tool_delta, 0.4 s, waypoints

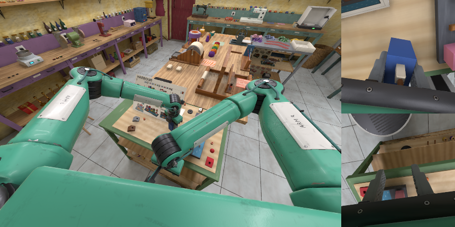R -11 527 132, 1 100 -1, -91 1 42, 46. L 15 620 423, -1 100 1, 67 1 -74, 36. Base. Camera 754, 0 76 65, 100 0 0

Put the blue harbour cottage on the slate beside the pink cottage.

R500499500 L557610514500500458490
